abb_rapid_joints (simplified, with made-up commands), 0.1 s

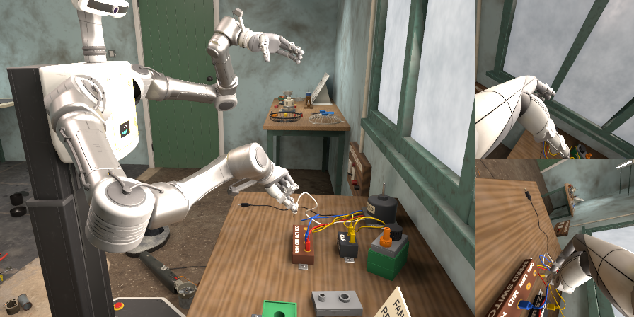R joints 37 59 -53 123 41 -41 -20, 630 -174 114, 60 -4 -80, 13 99 5, 0, tips 17 39 134, 18 60 135, 7 49 68, -11 47 60. L joints 60 46 -22 134 41 -92 119, 625 103 513, 41 -77 -49, -89 -46 -3, 104, tips 9 10 133, 25 -112 135, 7 -113 135, -11 -113 131. Torso joints 729. Base. Camera 508 -1086 547, -3 95 -30, 100 3 -2
T_ROB_R: MoveAbsJ [36.8,59.4,-52.8,122.7,41.3,-41.1,-20.0], v10, fine, tool0;
T_ROB_R: g_MoveTo 0.0;
T_ROB_R: Set_thumb [16.7,39.1,133.5];
T_ROB_R: Set_index [17.6,60.3,135.2];
T_ROB_R: Set_middle [6.8,48.6,67.6];
T_ROB_R: Set_ring [-10.7,46.9,60.2];
T_ROB_L: MoveAbsJ [60.5,45.5,-22.1,133.7,41.3,-92.0,119.4], v10, fine, tool0;
T_ROB_L: g_MoveTo 103.7;
T_ROB_L: Set_thumb [8.8,9.9,133.1];
T_ROB_L: Set_index [24.9,-112.5,134.8];
T_ROB_L: Set_middle [6.5,-112.5,135.3];
T_ROB_L: Set_ring [-11.4,-113.3,131.3];
Set_torso [729.3];
Set_base [0.0,0.0,0.0];

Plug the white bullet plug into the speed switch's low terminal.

T_ROB_R: MoveAbsJ [32.2,57.5,-51.4,119.1,33.1,-35.7,-22.5], v200, fine, tool0;
T_ROB_R: Set_thumb [23.7,76.9,113.6];
T_ROB_R: Set_index [25.5,23.3,113.3];
T_ROB_R: Set_middle [6.7,48.1,68.1];
T_ROB_R: Set_ring [-10.6,46.2,60.5];
T_ROB_L: MoveAbsJ [60.5,45.5,-22.1,133.7,41.2,-92.0,119.4], v10, fine, tool0;
Set_base [0.1,0.0,0.0];
